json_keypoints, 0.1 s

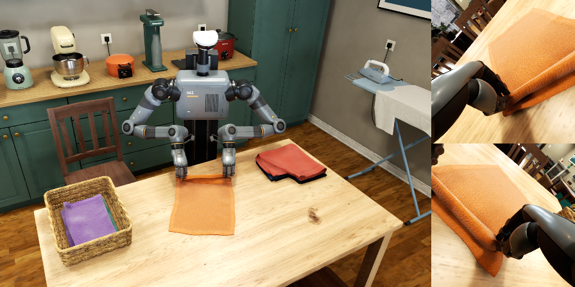R 391 -109 805, 0 -1 -100, 99 17 0, 3, tips 16 37 123, 24 54 125, 6 59 125, -13 53 121. L 393 112 808, 1 0 -100, -100 1 -1, 0, tips 16 -40 122, 24 -56 125, 6 -55 125, -13 -53 121. Base. Camera 1878 -77 1915, -85 7 -53, 7 100 3
{"right": {"points": [391.5, -108.4, 925.3, 380.2, -110.9, 805.3, 402.5, -107.1, 805.3], "thumb": [15.6, 37.3, 123.5], "index": [24.1, 53.9, 125.0], "middle": [5.6, 58.8, 125.2], "ring": [-13.1, 52.8, 121.2]}, "left": {"points": [391.8, 111.7, 927.7, 382.9, 112.3, 807.6, 402.9, 112.1, 807.8], "thumb": [16.5, -40.0, 122.3], "index": [24.3, -55.7, 124.8], "middle": [5.6, -55.3, 124.6], "ring": [-13.1, -52.8, 121.2]}, "base": [0.0, 0.0, 0.000]}

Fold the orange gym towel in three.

{"right": {"points": [390.3, -108.3, 927.8, 361.5, -114.0, 807.8, 419.3, -104.0, 807.8], "thumb": [16.8, 15.9, 123.4], "index": [26.1, 74.2, 124.4], "middle": [5.6, 74.4, 124.2], "ring": [-15.7, 77.0, 121.6]}, "left": {"points": [391.5, 111.6, 930.7, 363.9, 112.3, 810.5, 421.3, 111.9, 811.0], "thumb": [16.5, -15.9, 123.3], "index": [26.3, -74.3, 124.2], "middle": [5.6, -72.1, 124.1], "ring": [-15.7, -77.1, 121.6]}}
